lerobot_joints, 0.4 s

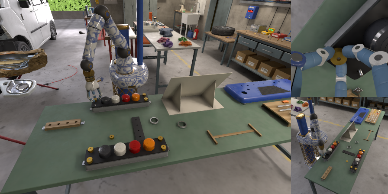R joints 43 28 3 123 3 31 -59, 356 -236 65, 3 5 -100, 96 26 4, 17, tips 0 -17 146, 14 5 145, -13 11 146. Torso joints 586. Base. Camera 1300 -69 700, -81 16 -57, 19 98 1
{"j1.pos": 42.7, "j2.pos": 27.6, "j3.pos": 2.6, "j4.pos": 122.5, "j5.pos": 3.4, "j6.pos": 30.6, "j7.pos": -58.6, "grip.pos": 12, "thumb_x.pos": 0.0, "thumb_y.pos": -16.8, "thumb_z.pos": 145.5, "index_x.pos": 14.2, "index_y.pos": 5.2, "index_z.pos": 145.5, "middle_x.pos": -12.9, "middle_y.pos": 10.8, "middle_z.pos": 146.0, "t1.pos": 585.6, "forward.pos": 0.0, "left.pos": 0.0, "turn_left.pos": 0.0}

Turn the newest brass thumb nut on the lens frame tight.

{"j1.pos": 42.7, "j2.pos": 26.6, "j3.pos": 2.5, "j4.pos": 122.2, "j5.pos": 3.6, "j6.pos": 31.9, "j7.pos": -58.2, "grip.pos": 13, "thumb_x.pos": 0.0, "thumb_y.pos": -18.4, "thumb_z.pos": 145.4, "index_x.pos": 15.8, "index_y.pos": 5.6, "index_z.pos": 145.4, "middle_x.pos": -13.5, "middle_y.pos": 11.9, "middle_z.pos": 145.9, "t1.pos": 585.7, "forward.pos": -0.1, "left.pos": 0.0, "turn_left.pos": 0.0}
